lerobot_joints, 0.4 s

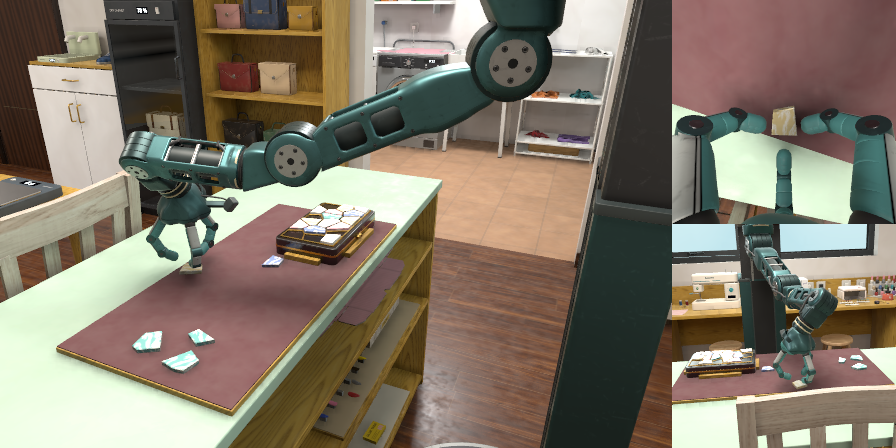R joints -18 58 37 -39 -109 -75, 618 106 34, 0 0 -100, 10 100 0, 44, tips 0 -31 137, 26 15 136, -26 15 136. Torso joints 573. Base. Camera -40 799 506, 40 -83 -40, -90 -44 0
{"j1.pos": -18.0, "j2.pos": 58.3, "j3.pos": 36.6, "j4.pos": -38.6, "j5.pos": -108.6, "j6.pos": -74.7, "grip.pos": 30, "thumb_x.pos": 0.0, "thumb_y.pos": -30.6, "thumb_z.pos": 136.8, "index_x.pos": 25.8, "index_y.pos": 14.9, "index_z.pos": 136.4, "middle_x.pos": -26.1, "middle_y.pos": 15.1, "middle_z.pos": 136.2, "t1.pos": 573.4, "forward.pos": 0.0, "left.pos": 0.0, "turn_left.pos": 0.0}

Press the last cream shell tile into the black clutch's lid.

{"j1.pos": -17.9, "j2.pos": 59.6, "j3.pos": 30.9, "j4.pos": -37.5, "j5.pos": -105.4, "j6.pos": -72.2, "grip.pos": 30, "thumb_x.pos": 0.0, "thumb_y.pos": -30.6, "thumb_z.pos": 136.8, "index_x.pos": 24.8, "index_y.pos": 14.4, "index_z.pos": 136.4, "middle_x.pos": -25.3, "middle_y.pos": 14.4, "middle_z.pos": 136.2, "t1.pos": 573.4, "forward.pos": 0.0, "left.pos": 0.0, "turn_left.pos": 0.0}
